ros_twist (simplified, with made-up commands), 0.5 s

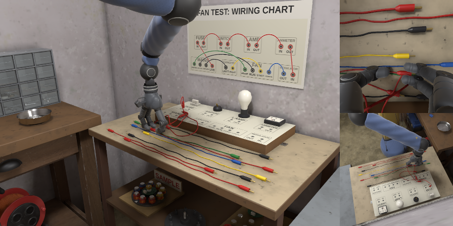R 812 -112 10, 1 -2 -100, 23 97 -2, 29, tips 0 -27 159, 15 26 160, -15 23 157. Base. Camera -94 -909 496, 75 58 -32, 60 -80 -4

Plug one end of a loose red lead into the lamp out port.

twist: {linear: {x: 0.078, y: -0.017, z: 0.000}, angular: {x: 0.00, y: 0.00, z: 0.00}}
gripper: {position: 0.031}
thumb: {thumb_x: 0.000, thumb_y: 0.000, thumb_z: 0.000}
index: {index_x: 0.000, index_y: 0.000, index_z: 0.000}
middle: {middle_x: 0.000, middle_y: 0.003, middle_z: 0.003}
cmd_vel: {linear: {x: 0.000, y: 0.000}, angular: {z: 0.000}}
